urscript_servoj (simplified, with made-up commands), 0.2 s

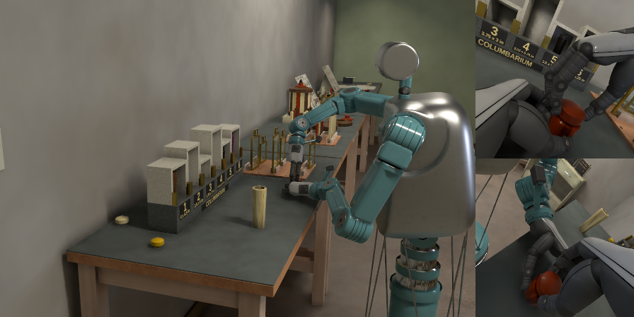R joints 106 48 -112 102 121 -46 -57, 469 -150 50, 0 -1 -100, -6 100 -1, 35, tips 14 21 124, 21 71 125, 4 71 125. L joints 32 8 -68 100 -34 -48 135, 470 -145 13, 32 -87 -37, -94 -34 -2, 36, tips 16 -20 124, 21 -72 125, 4 -71 125. Torso joints 237. Base. Camera 89 1712 612, 31 -92 -25, -95 -32 1
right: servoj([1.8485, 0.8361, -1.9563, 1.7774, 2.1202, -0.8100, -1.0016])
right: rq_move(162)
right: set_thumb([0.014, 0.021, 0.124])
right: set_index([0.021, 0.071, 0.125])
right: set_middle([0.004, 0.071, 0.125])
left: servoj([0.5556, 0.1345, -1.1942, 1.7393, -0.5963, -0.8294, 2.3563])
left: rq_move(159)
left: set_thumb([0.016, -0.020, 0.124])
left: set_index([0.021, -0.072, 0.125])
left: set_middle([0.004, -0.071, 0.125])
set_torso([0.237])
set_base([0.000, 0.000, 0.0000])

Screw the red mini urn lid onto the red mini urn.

right: servoj([1.9576, 0.8758, -2.1100, 1.9276, 1.8721, -0.5692, -0.5039])
right: rq_move(201)
right: set_thumb([0.019, 0.052, 0.114])
right: set_index([0.020, 0.051, 0.119])
right: set_middle([0.005, 0.061, 0.122])
left: servoj([0.5551, 0.1317, -1.1939, 1.7364, -0.5997, -0.8303, 2.3570])
left: rq_move(198)
left: set_thumb([0.016, -0.041, 0.119])
left: set_index([0.020, -0.057, 0.121])
left: set_middle([0.004, -0.064, 0.123])
